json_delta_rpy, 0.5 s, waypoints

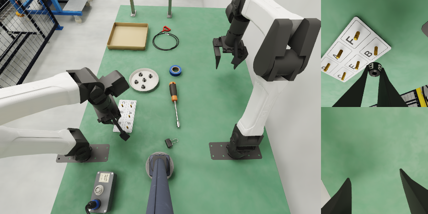R 396 -297 118, 0 -3 -100, 6 100 -3, 75. L 169 178 57, 24 12 -96, -47 88 -1, 19. Camera -94 -1 628, 50 -1 -87, -2 -100 0

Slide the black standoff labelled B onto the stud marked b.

{"left": {"position": {"x": -4.4, "y": -2.8, "z": -9.5}, "rotation": {"roll": 1.0, "pitch": 1.3, "yaw": 0.1}, "grip": 0.21}}
